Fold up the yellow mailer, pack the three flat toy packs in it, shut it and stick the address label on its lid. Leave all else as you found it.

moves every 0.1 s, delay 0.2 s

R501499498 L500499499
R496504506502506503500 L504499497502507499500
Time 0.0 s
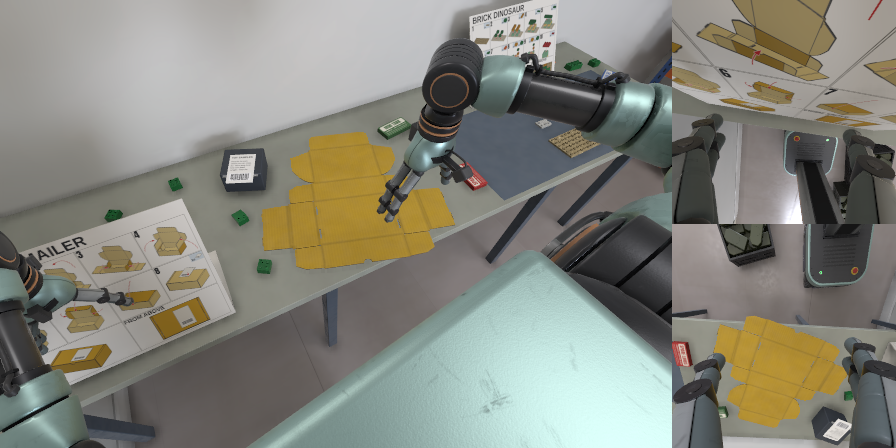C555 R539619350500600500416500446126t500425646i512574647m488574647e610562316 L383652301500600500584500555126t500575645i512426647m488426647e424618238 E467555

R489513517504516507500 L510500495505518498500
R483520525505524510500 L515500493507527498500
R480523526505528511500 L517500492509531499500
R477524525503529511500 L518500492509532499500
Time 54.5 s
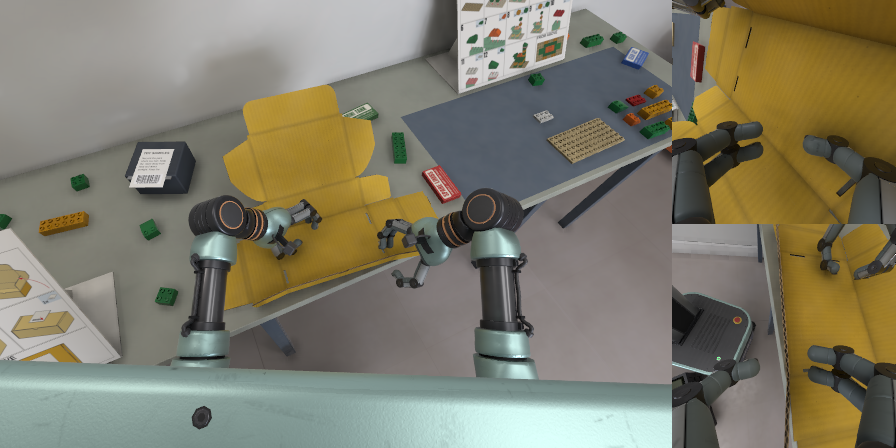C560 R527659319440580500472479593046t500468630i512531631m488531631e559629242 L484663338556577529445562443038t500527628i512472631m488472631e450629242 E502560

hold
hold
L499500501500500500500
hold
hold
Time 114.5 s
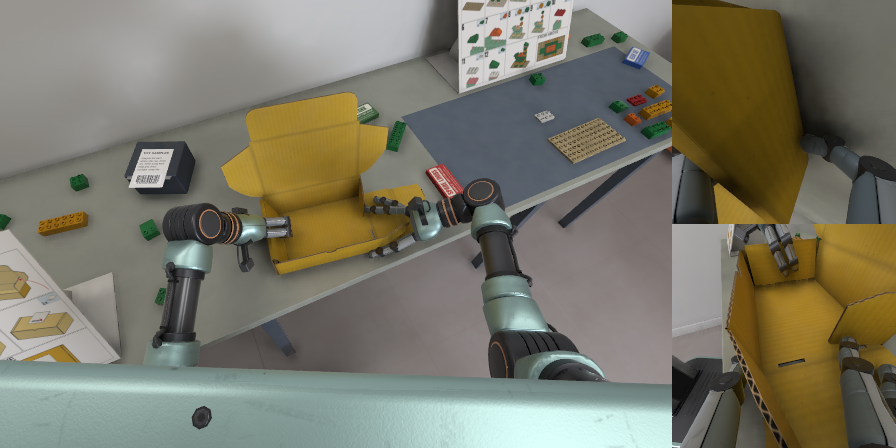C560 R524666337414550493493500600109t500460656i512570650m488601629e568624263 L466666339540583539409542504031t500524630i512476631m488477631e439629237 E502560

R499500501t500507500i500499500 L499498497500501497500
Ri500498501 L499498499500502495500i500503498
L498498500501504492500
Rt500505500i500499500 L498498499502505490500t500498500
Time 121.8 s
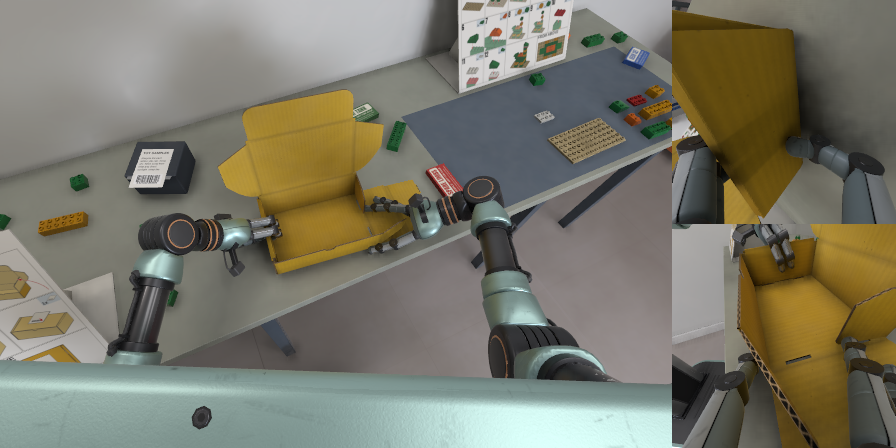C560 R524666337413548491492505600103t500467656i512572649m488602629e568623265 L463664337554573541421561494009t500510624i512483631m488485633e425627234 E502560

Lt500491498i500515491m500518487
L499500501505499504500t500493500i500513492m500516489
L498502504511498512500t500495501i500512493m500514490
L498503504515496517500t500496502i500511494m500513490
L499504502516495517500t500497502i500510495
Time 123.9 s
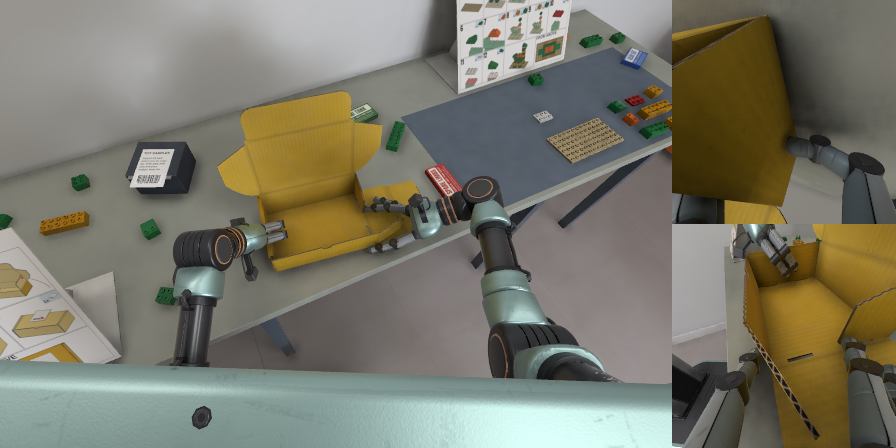C560 R523666338413548491493506600102t500468656i512572649m488603628e568623267 L461666341523578558405530497008t500511624i512484629m488487630e447628229 E502560

hold
hold
R505496503 L499518498t500493499i500509497m500510495
R515492506 L499511498501501500500t500491497i500511495m500512493
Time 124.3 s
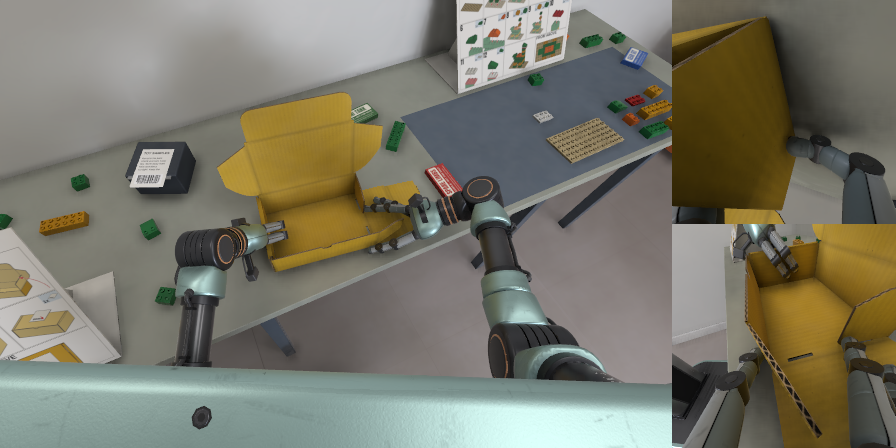C560 R523666338413548491492506600102t500468656i512572649m488603628e568623267 L461667341522579558405530496008t500511624i512485629m488487630e447628229 E502560

R531490511 L500505499
R543492514 L501500499
R540494513501498501500 L502498499502502500500t500491496
R523496507502498501500
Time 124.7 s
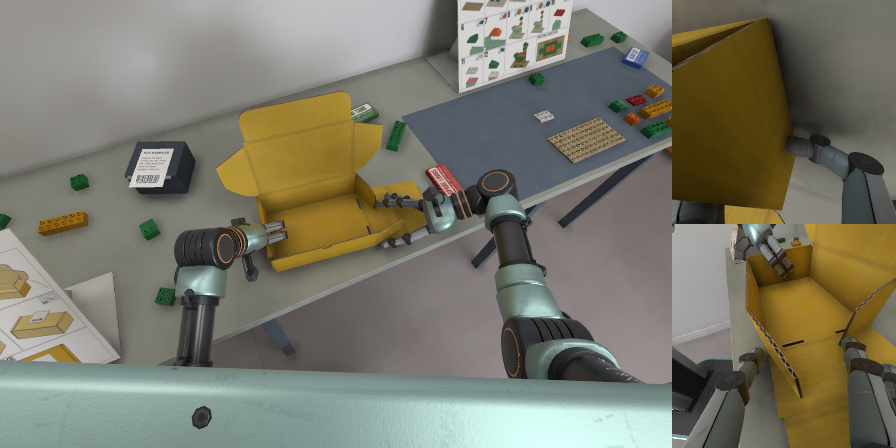C560 R538662341413548490493507599101t500468656i512571649m488601630e576620269 L462666339522579557404529496007t500511626i512486629m488487630e449628227 E502560

Lt500489494i500510495m500514493
hold
hold
hold
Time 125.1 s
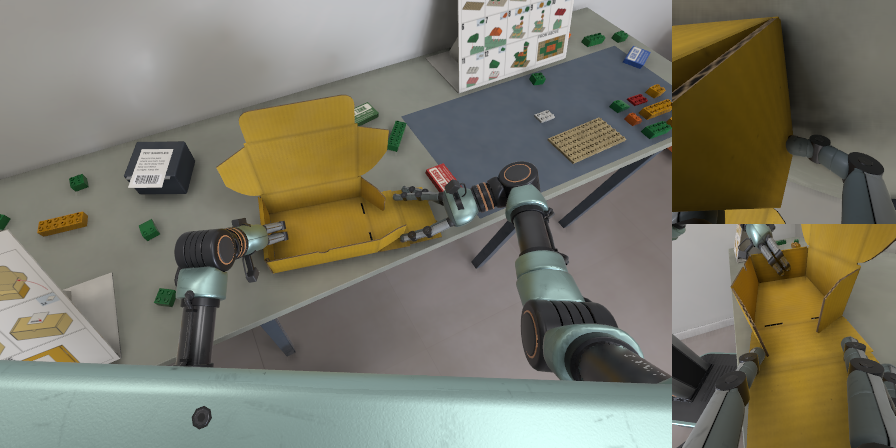C560 R541662342413548489491505599101t500468656i512571649m488601630e579617272 L462666339523579557404529497006t500511626i512487629m488488631e449628226 E502560

R505499501501499501500
R511498503502498502500 L501500499500501499500
R517498506503497503500 L503500499500503499500
R520498508504497503500 L505500498500505500500
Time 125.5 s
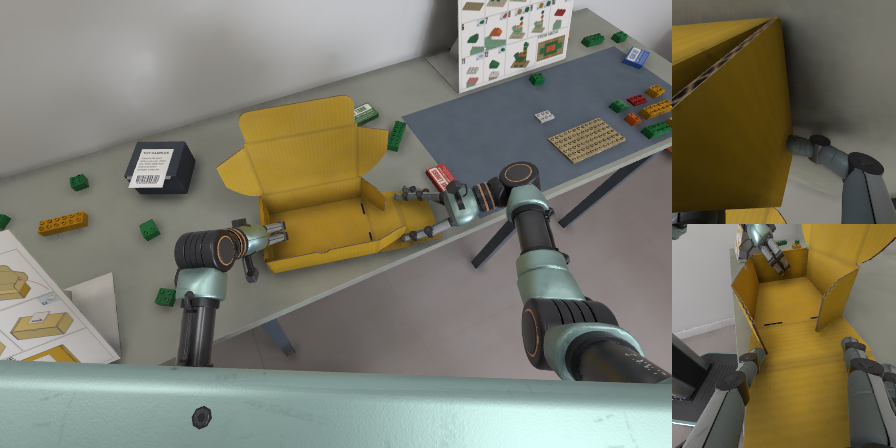C560 R543662343412547489489504599101t500468656i512571649m488601630e580616273 L462666339523579557404530498006t500511626i512487629m488488631e449628226 E502560

R514498506503497502500 L506500497500506500500
R505498501501499501500 L507500497500506499500
R500499499 L506500497500506499500
L504500497500505500500
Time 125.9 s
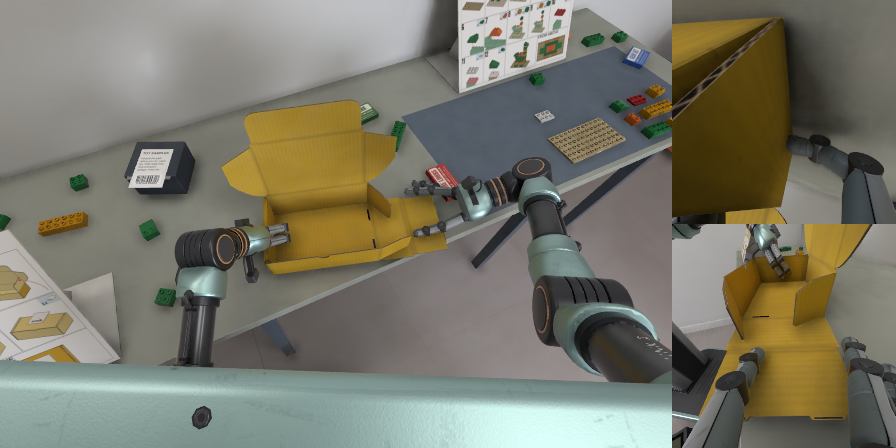C560 R549661345411544488486500599101t500468656i512571649m488601630e582612279 L465666338528579555405530506006t500511626i512487629m488488631e448628227 E502560

hold
L501500499
hold
hold
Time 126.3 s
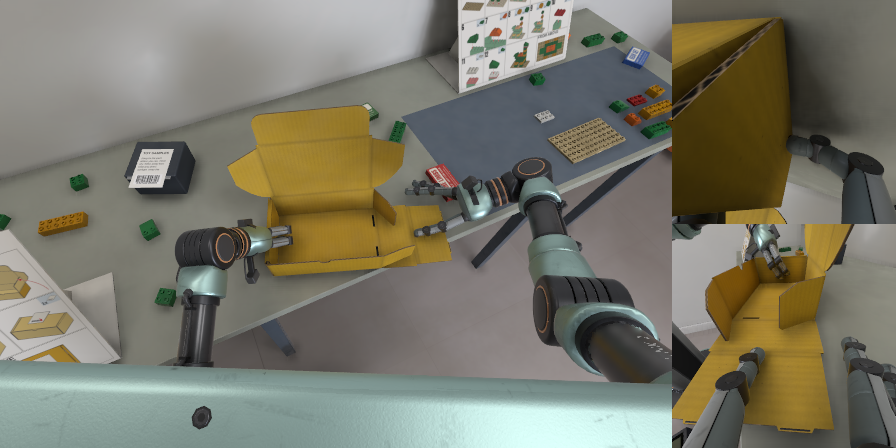C560 R549661345411544488486500599101t500468656i512571649m488601630e582612279 L466666338529579554405529509006t500511626i512487629m488488631e449628227 E502560

Lt500494497i500505498m500507497
Lt500499500i500501500m500501500
Lt500502500i500499500m500499500
Lt500503500i500497500m500497500
Lt500504500i500496499m500497499
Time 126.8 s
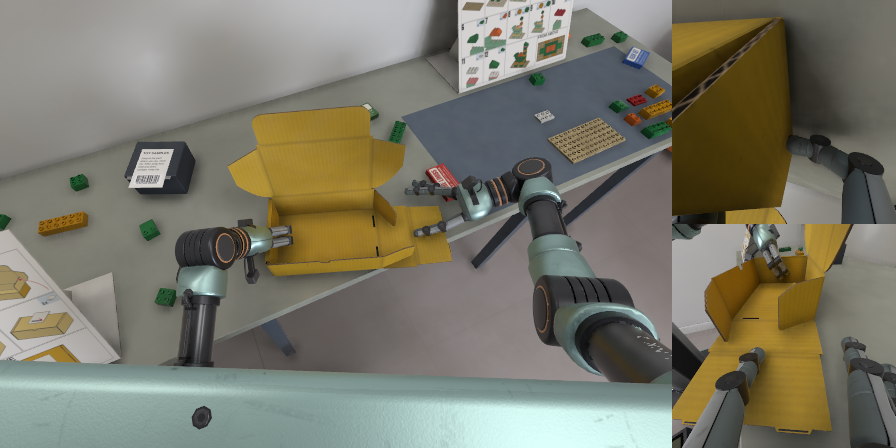C560 R549661345411544488486500599101t500469656i512571649m488601630e582612279 L466666338529579554405529509007t500511627i512487630m488487632e449628227 E502560

Lt500507501i500494500m500493499
Lt500507501
Lt500505502i500497501m500496500
Lt500503502m500499500
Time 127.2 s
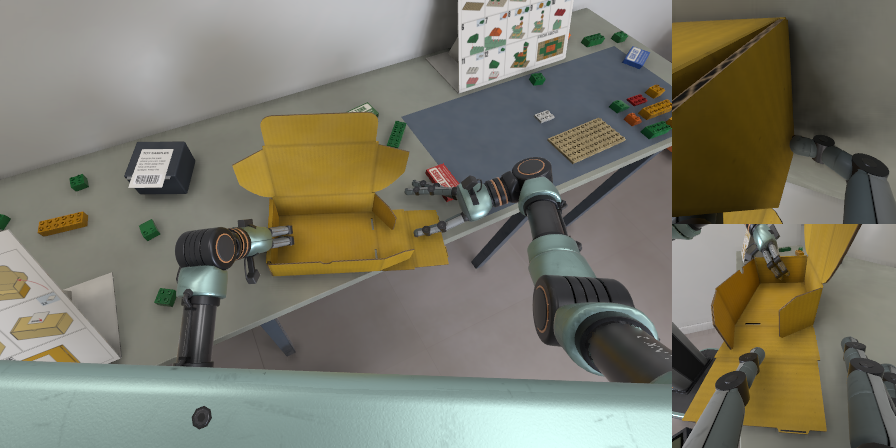C560 R549661345411544488486500599101t500469656i512571649m488601630e582612279 L466666338530579554405529509020t500518627i512481630m488481631e449628227 E502560

hold
L500499499501502497500
L500498499503505493500
L499494498502506493500
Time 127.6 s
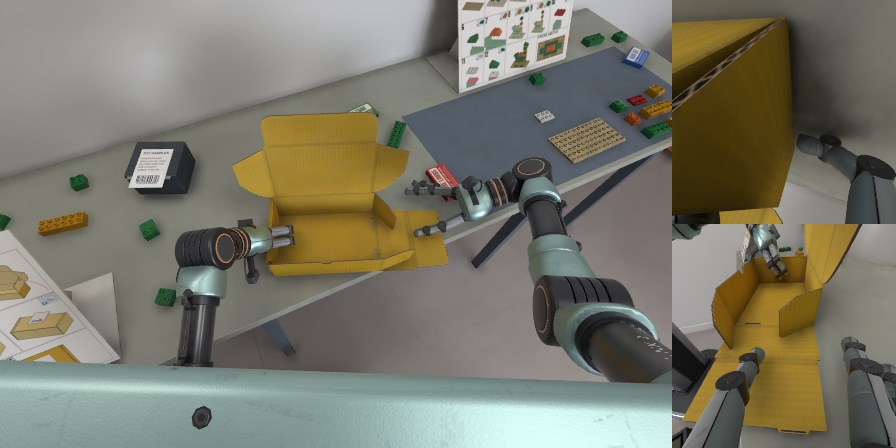C560 R549661345411544488486500599101t500469656i512571649m488601630e582612279 L466666338531578554405531510024t500521629i512480630m488480631e447628227 E502560

L499489497499504496500
L500482495494502497500
L501475493490501496500
L500467494486503492500
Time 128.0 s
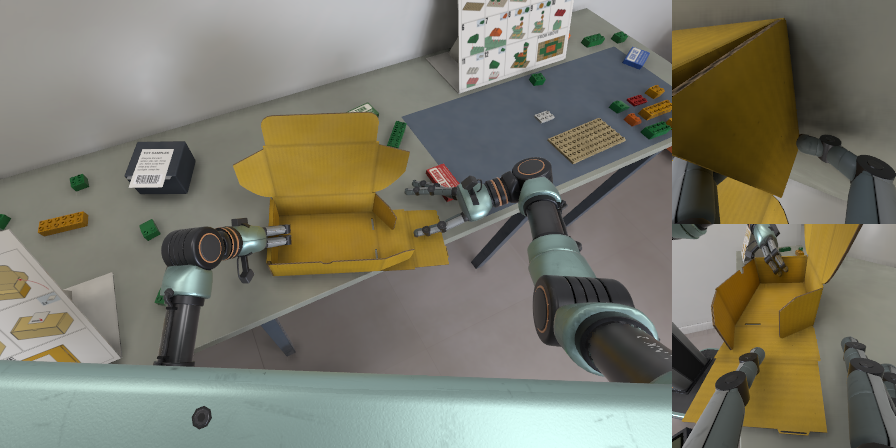C560 R549661345411544488486500599101t500469656i512571649m488601630e583612279 L466662337540577551409538515024t500521629i512480630m488480631e440628228 E502560

L498462494484506486500
L495468495484507482500
L493483497486506482500
L492494498489504482500
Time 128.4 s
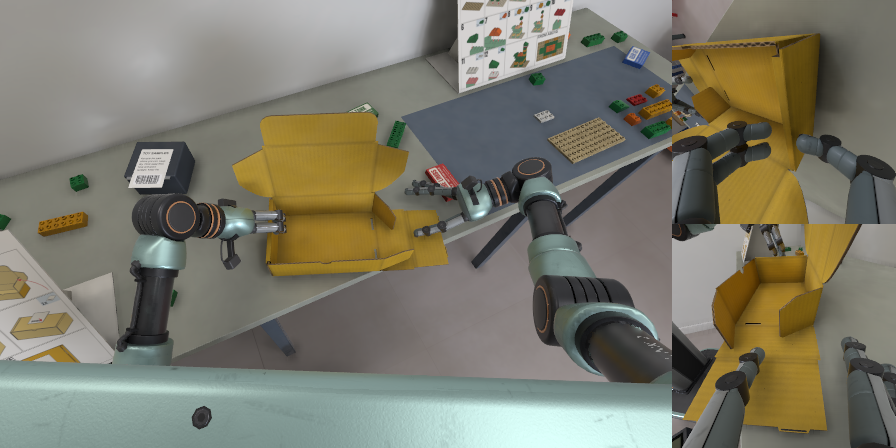C560 R549661345411544488486500599101t500469656i512571649m488601630e582612279 L466648334556577531417555511024t500521629i512480630m488480631e424627240 E502560

L492497498490504482500
L493498498492503486500
L496498500496501492500
hold
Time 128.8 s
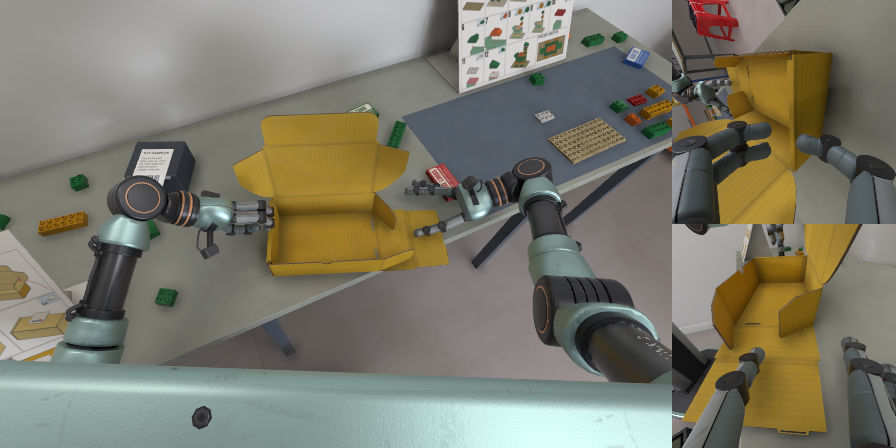C560 R549661345411544488486500599101t500469656i512571649m488601630e583612278 L463646333575564516434575505024t500521629i512480630m488480631e411623245 E502560

hold
hold
hold
R500499499
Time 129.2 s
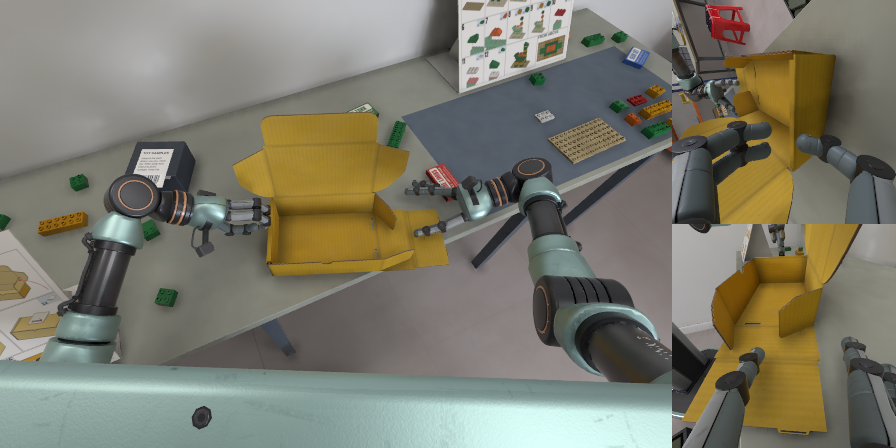C560 R549661345411544488486500599101t500469656i512571649m488601630e583612278 L463646333575564516435576504024t500521629i512480630m488480631e410622246 E502560

L500500498
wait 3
Rt500498500m500498501
Rt500487499i500501499m500492506
Rt500471495i500502498m500483511
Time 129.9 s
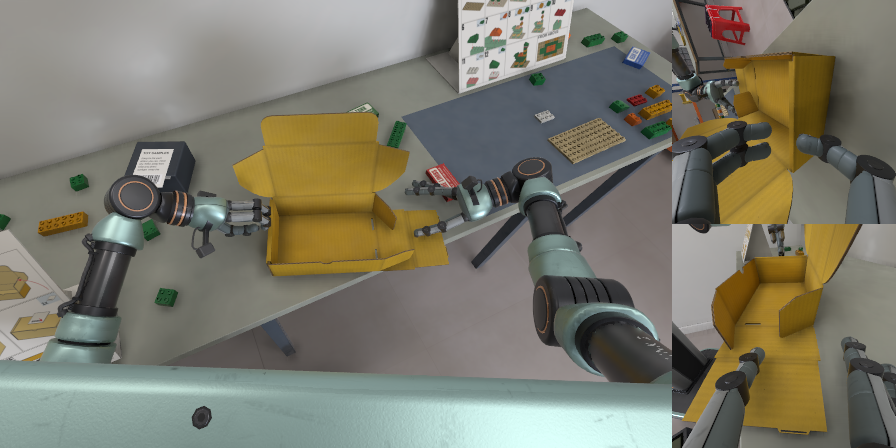C560 R549661345411544488486500599101t500468656i512571649m488600631e583612278 L463647333575564516435576504024t500521629i512480630m488480631e410623245 E502560

Rt500465492m500478514
Rt500468490i500503498m500480512
hold
Ri500501499
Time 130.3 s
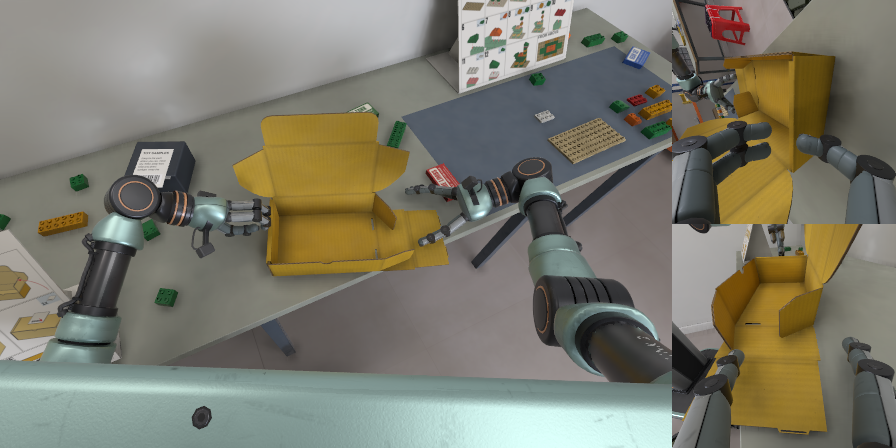C560 R549661345411544488486500599125t500435650i512573648m488580643e583612278 L463647333575564516435576504024t500521629i512480630m488480631e410623245 E502560

hold
hold
R502499499 L502499500 B500501501
R506499499 L506499502500501500500 B499503503
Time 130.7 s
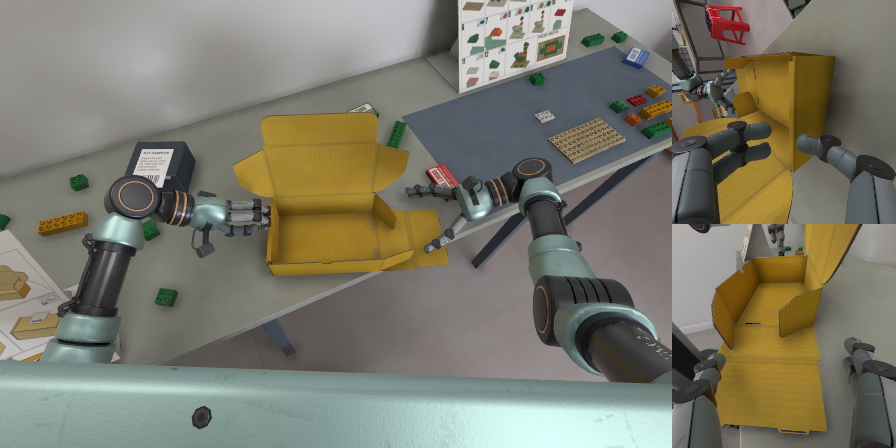C560 R549661345411544488486500599126t500425645i512574647m488574647e583612278 L463647333575564516435576504024t500521629i512480630m488480631e410623245 E502560

R511499500500501500500 L511499503500502500500 B497506505
R516498500500502500500 L515499505500502500500 B496509508
R519498499500502500500 L518499506500502500500 B495511511
R522498498500502500500 L520499506500502500500 B494512512
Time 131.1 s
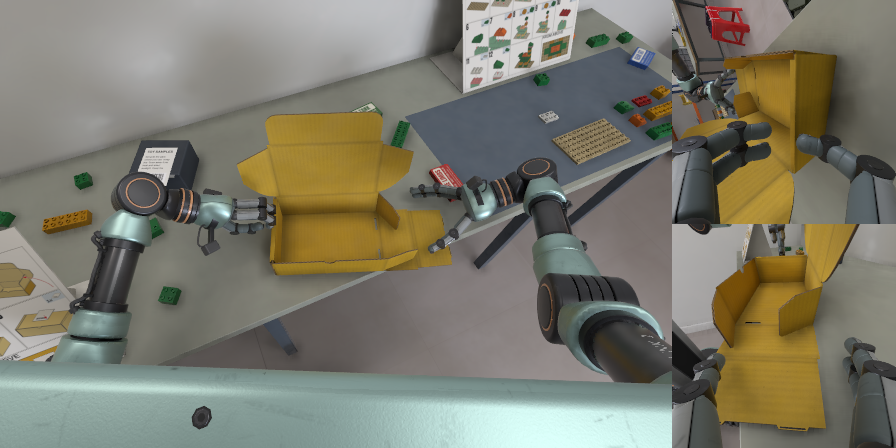C560 R553661345411544489488500599126t500425645i512574647m488574647e585611279 L467647334576564515435576506024t500521629i512480630m488480631e415624248 E502560

R523499499500502500500 L522499507500502500500 B494513512
R523499499500503500500 L523499506500502500500 B494513512
R520499499 L520499506501502500500 B495512511
R516499498500502500500 L516499504500502500500 B496509509
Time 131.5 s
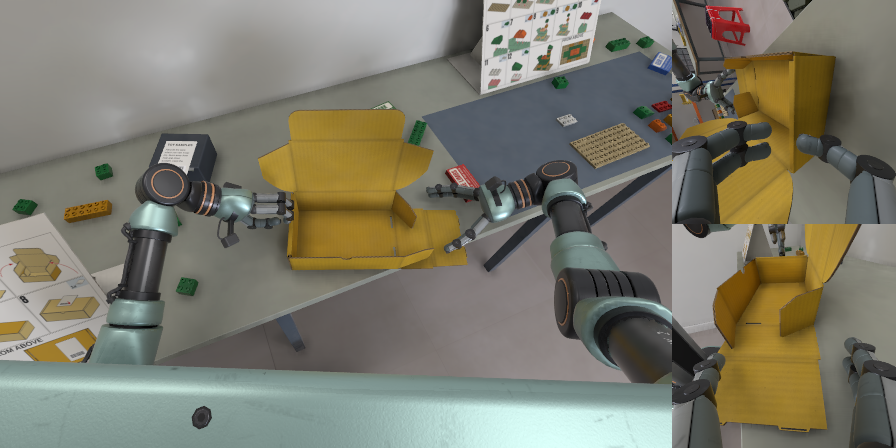C560 R563661346410544492491500600126t500425645i512574647m488574647e590608280 L477647338576564512435576508024t500521629i512480630m488480631e427627253 E502560

R512499498 L511499503 B497506506
R507500499 L507499501500501500500 B498503504
R503499499
hold
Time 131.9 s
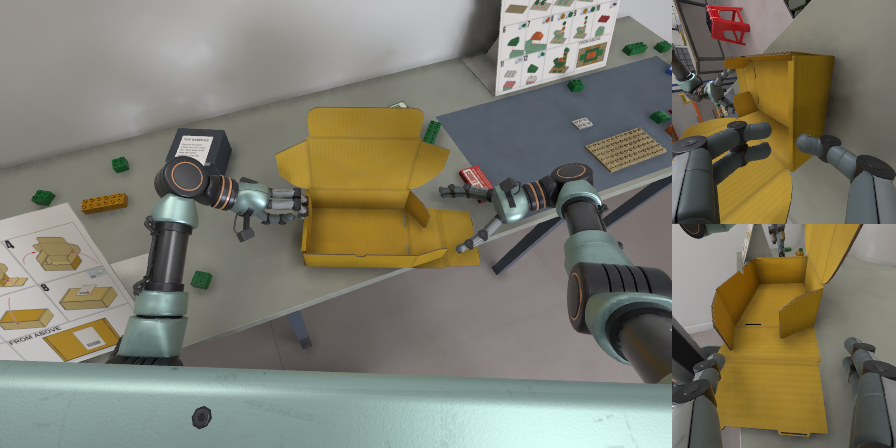C560 R568661346410543494493500600126t500425645i512574647m488574647e592606281 L482647339577563511436576509024t500521629i512480630m488480631e433627255 E502560

hold
hold
hold
R493500488500503502500t500509500i500492500m500492500 L501504501500503494500t500498500i500501500m500502500
R487501477500507504500t500512500i500488500m500488500 L503508504500505488500t500492497i500505498m500506497
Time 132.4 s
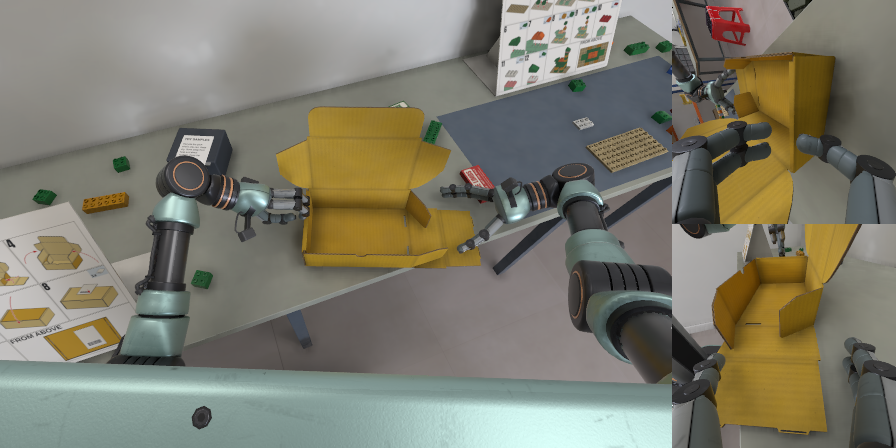C560 R568661345410543493493500600126t500425645i512574647m488574647e592606281 L482647339577563511436576509024t500521629i512480630m488480631e433627255 E502560

R484502471500508505500t500512500i500489500m500489500 L503510505500506486500t500498499i500501499m500502499
R477499479501506505500t500509499i500490499m500490499 L503510503501504487500t500493497i500506498m500506498
R468499491t500507500i500490500m500489500 L503512501500502489500t500503501i500499501m500499501
R470499499t500506500i500489500m500489500 L502514500500501493500t500497499i500503499m500503499
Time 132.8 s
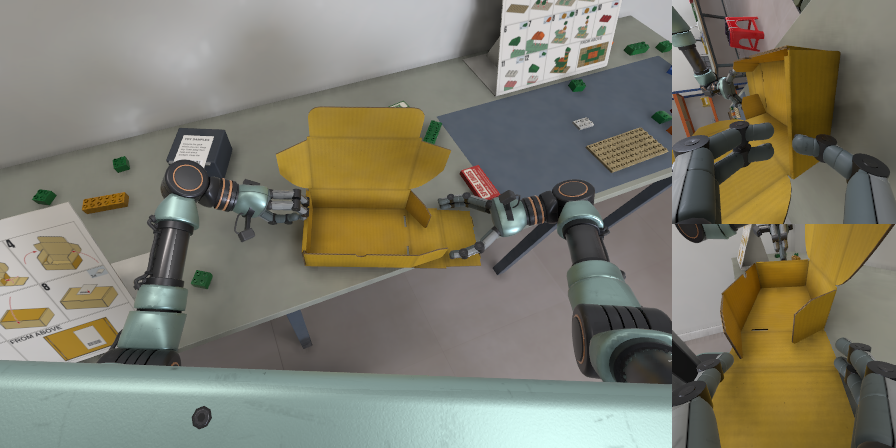C560 R562662337408539502502500600105t500439646i512560647m488561647e593616263 L484650341587549504451586513016t500516628i512483629m488484629e431626259 E502560

R484499501t500506500i500489500m500488500 L500514500t500503502i500499501m500499501
R494499501t500493500i500489498m500489498 L500514499t500497499i500503499m500503499
R497499500i500489494m500489494 L500515498t500494497i500507498m500506498
R496500501i500488489m500488488 L500514498
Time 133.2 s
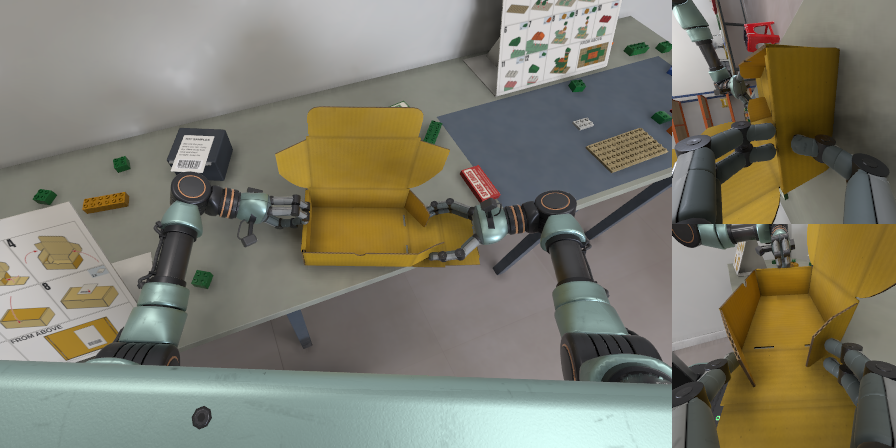C560 R554662337407538503503500600087t500444646i512549647m488549647e590619261 L485655341590543504457589514016t500516628i512481630m488484630e431626259 E502560

R496500502t500500501i500488488m500488488 Lt500496499
R496500503t500515501i500497501m500497501 Lt500499501m500508498
R496500502t500519500i500499502m500499503 Lt500501501i500510499m500508498
R496500502t500515500i500500502m500501502 Lt500502501i500509499m500507498
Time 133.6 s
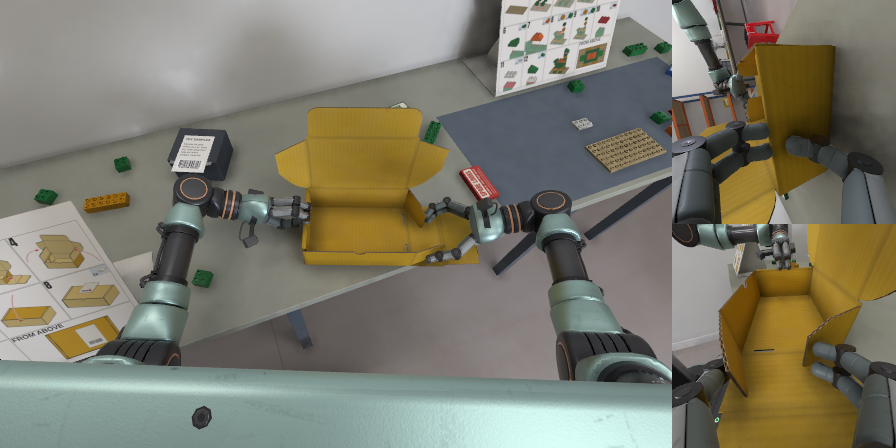C560 R552662338407537503503499600078t500438646i512534636m488533636e588619263 L484656342591542504458589515012t500510626i512479629m488482630e431626261 E502560

R495499502i500498498 Lt500504502i500507500m500505499
R494499503t500505500i500498497m500499497 Lt500504502
R493500503m500499498 L500512497
R492500503t500504500i500499498m500498498 Lt500501500i500509499m500507499
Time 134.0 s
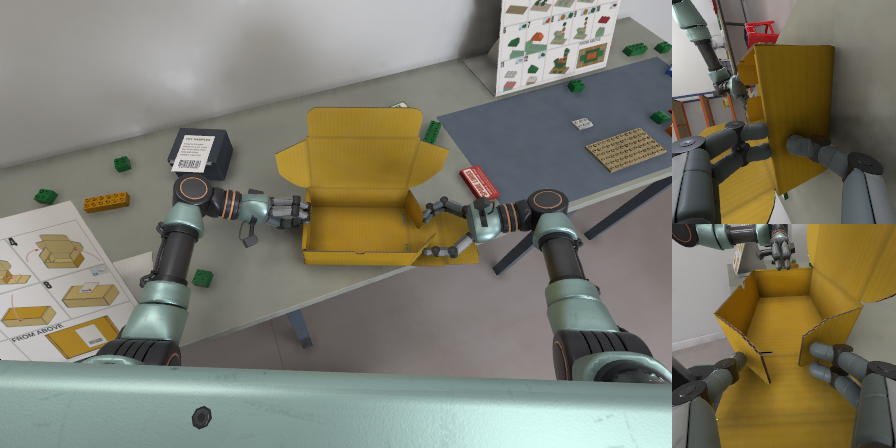C560 R550662339407537503503499600066t500451646i512533638m488534638e587619263 L484656342591542504458589515017t500513627i512477630m488481630e431626261 E502560

R491499501i500499498m500499498 Lt500499500i500510499
R489499501t500504499m500499498 Lt500498499m500508498
R487499500t500505500i500499499m500499499 Li500511498m500509498
R485500501t500505500i500499500
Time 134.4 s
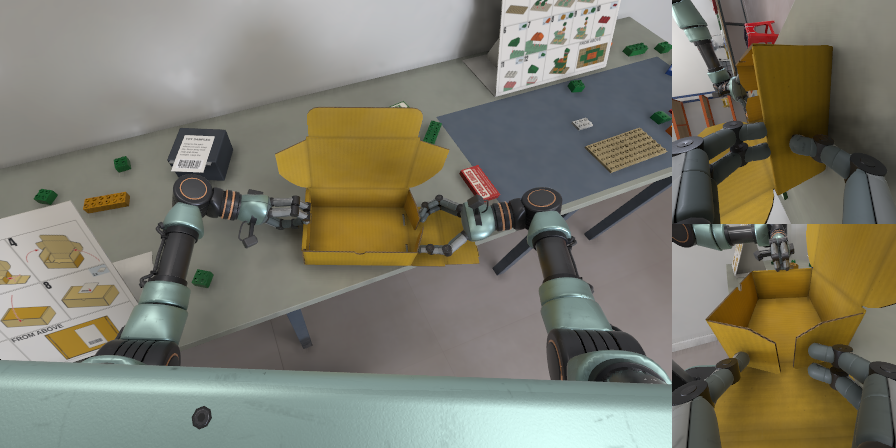C560 R547662339407538502502500600061t500454646i512532635m488532635e585620263 L484656342591542504458589515018t500513628i512477630m488480630e431626261 E502560

R483500501t500505500i500498500m500498500 Lt500499499
R480500501t500504500 Lt500498499i500512498m500509498
R477499501t500503500i500498500 Lm500510497
R474500500t500503500m500498499 Lt500498499
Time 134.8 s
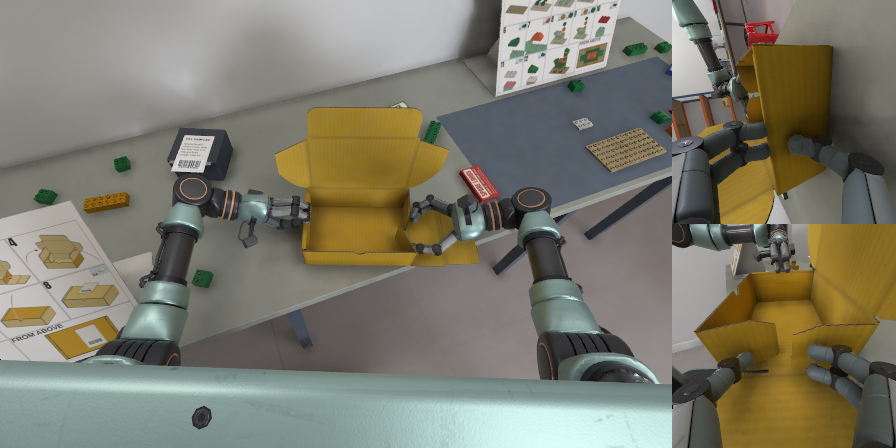C560 R542662339407537502502499600054t500459645i512531635m488531635e582621262 L484656342591542504458589515016t500512627i512477630m488480630e431626261 E502560

R472500500i500498499m500498499 Li500513497
R472500501t500502500m500498499 Lt500498499m500511497
R474499501t500502500i500498500m500498500 Li500513497
R479500501t500503500i500498500m500498500 Li500513497m500511497
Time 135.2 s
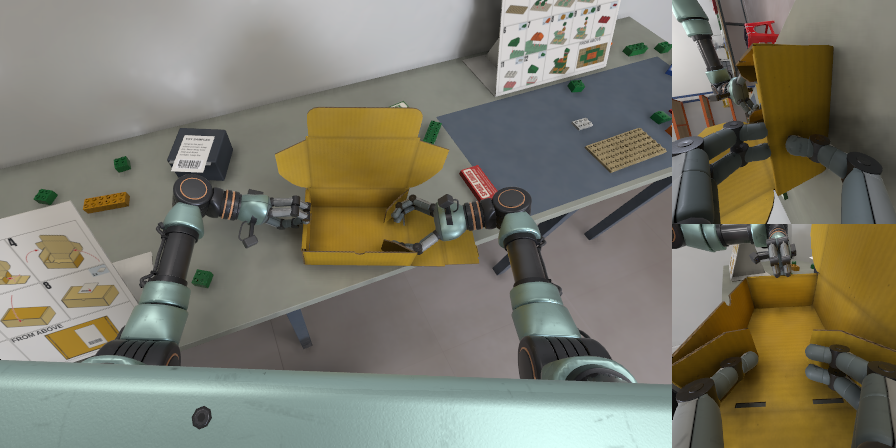C560 R529662340407537503503499600048t500464645i512528634m488529634e575624261 L484656342591542504458589515014t500510626i512478629m488481630e431626261 E502560

R483500501t500503500
R489500501t500503499m500498499
R493500500t500503499i500498499m500498499
R497500500t500503499m500498499
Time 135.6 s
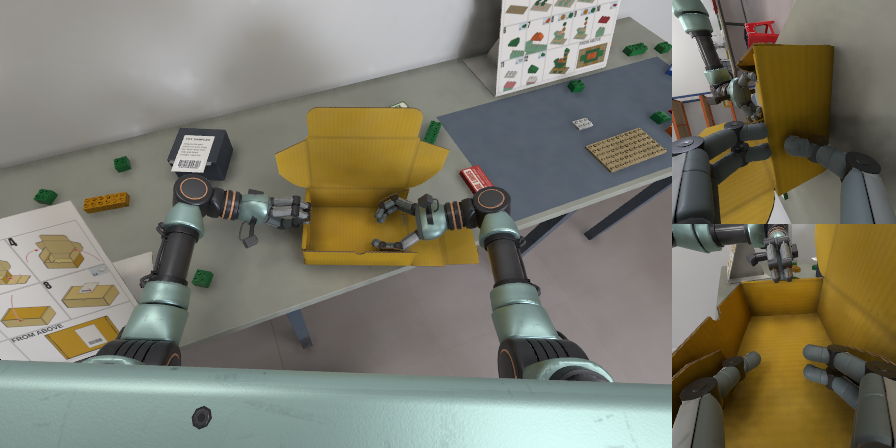C560 R523662340407537503503499600043t500467645i512526634m488527634e570624261 L484656342591542504458589515012t500509625i512478629m488481630e431626261 E502560

Rt500506498i500494494m500494494 Li500512498
Rt500509491i500497495m500497495 Lt500501500m500510497
Rt500505483i500502497m500502497
Rt500498487i500507501m500507501 Lt500501501m500509498
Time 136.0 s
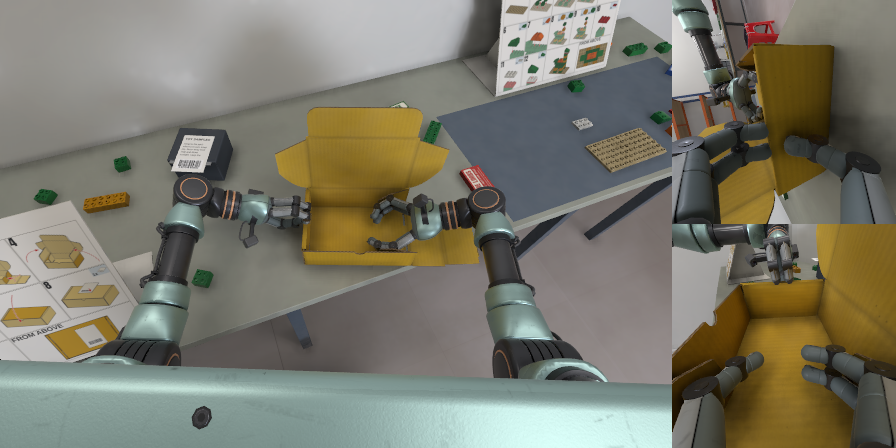C560 R521662340407537503503499600031t500474642i512521629m488522629e569624261 L485656342591542504458589515012t500509625i512478629m488481630e431626261 E502560

Rt500493493i500507502
Ri500505501
R501501500 Li500512498
Rm500501500
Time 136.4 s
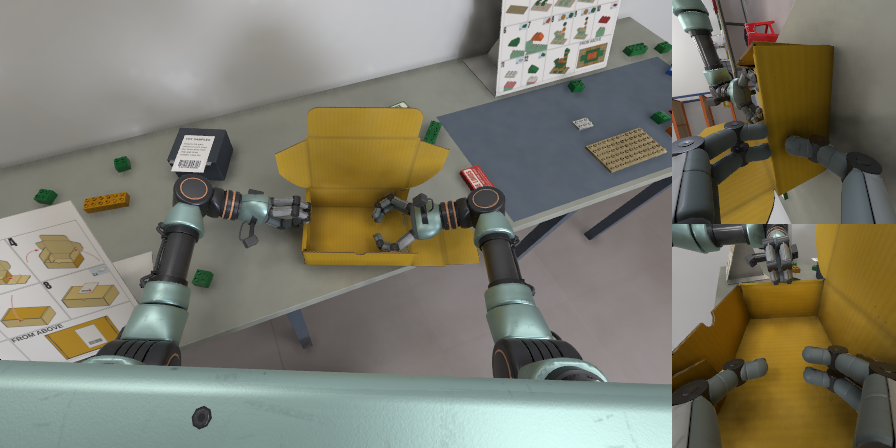C560 R521662340407537503503499600038t500473629i512527630m488528630e569624261 L485656342591542504458589515014t500510626i512478630m488481630e431626261 E502560

R501501500i500502500m500501500
Rt500498500 Li500512498
Rt500498500m500501500
R506500500
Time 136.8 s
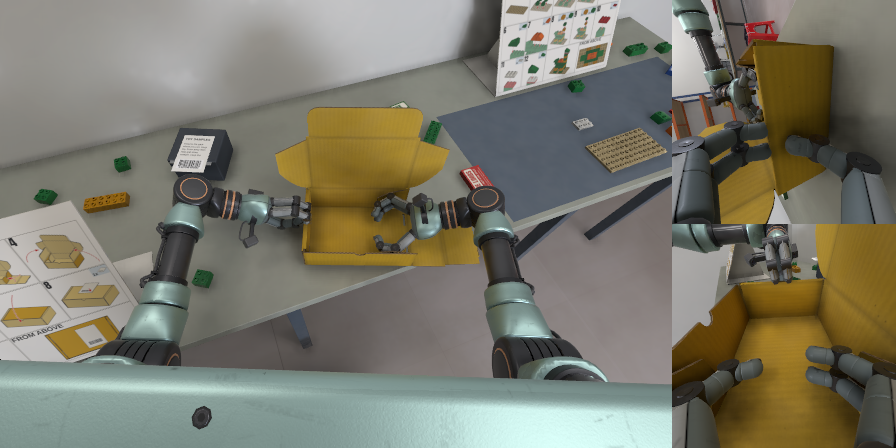C560 R521662340407538502502500600041t500471629i512529630m488529630e569624261 L485656342591542504458589515014t500510626i512478630m488481630e431626261 E502560

R523499500500500500500m500501500
R540498500
R550498500
R554499500i500501500 Li500512498
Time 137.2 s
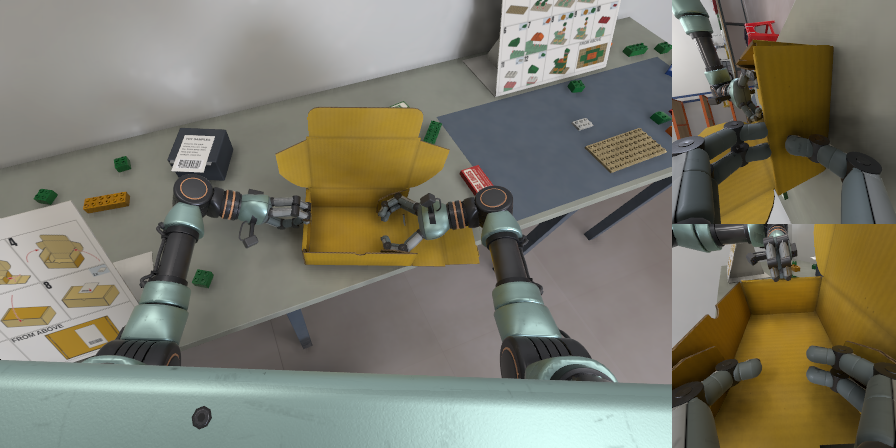C560 R530662340407538502502500600043t500470629i512529630m488530630e575623262 L485656342591542504458589515014t500510626i512478630m488481630e431626261 E502560

R555500500t500499501m500500501
R550499500501499499500m500501501
R535497502505497496500i500501500
R517497503t500499500
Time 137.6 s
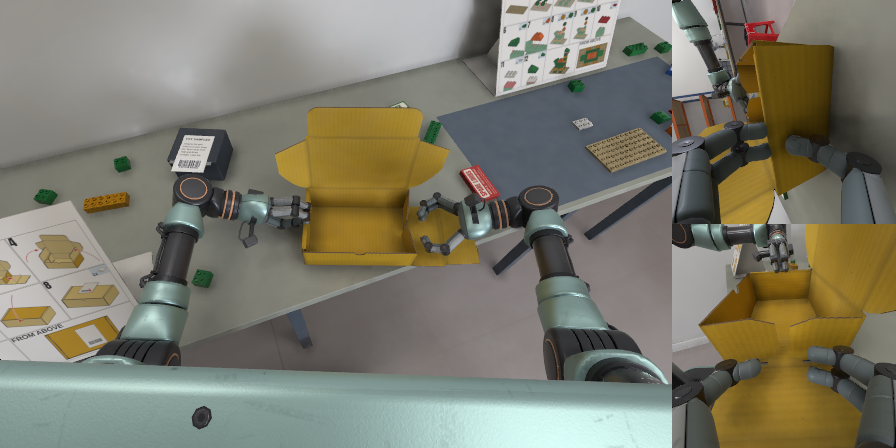C560 R554661340408539502502498600045t500468630i512530630m488530631e588618264 L484656342591542504458589515014t500510626i512478630m488481630e431626261 E502560

R503499501502499498500
hold
hold
L500500500500500500500
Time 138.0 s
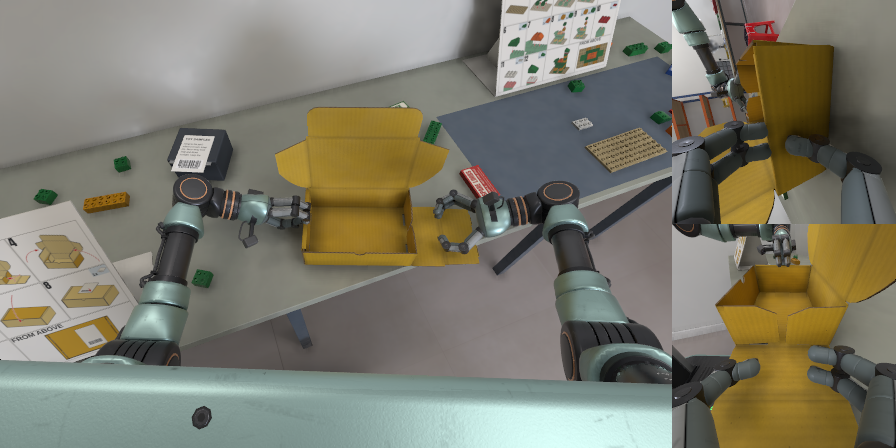C560 R556661340409541502500495600046t500468630i512531630m488531631e590617265 L484656342591542504458589515014t500510626i512478630m488481630e431626261 E502560

hold
hold
hold
R500499499
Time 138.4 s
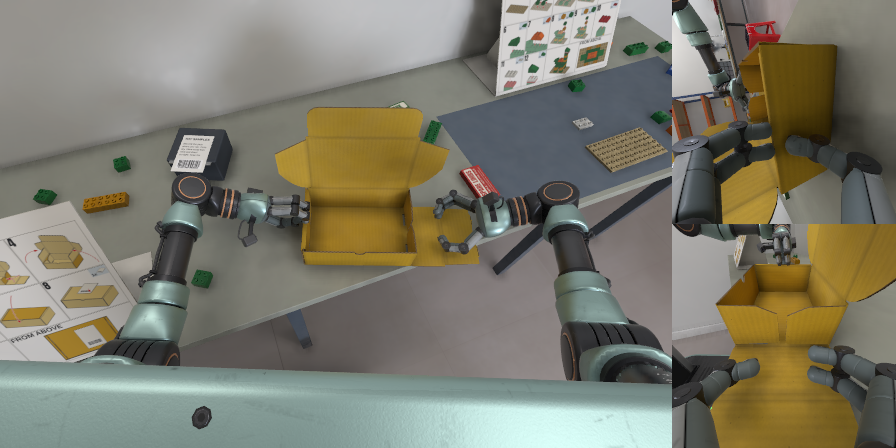C560 R556661340409541502500495600046t500468630i512531630m488531631e590617264 L484655342591542504458590515011t500510626i512481630m488484630e431626260 E502560

L500505499t500501501i500507498m500504498
R503499501502499498500 L500511498499500502500t500503502i500505499m500503499
R508497503505498496500 L499518497498499503500t500504502i500504499m500502499
R513495505509497494500 L499519497t500505503i500504500m500502500
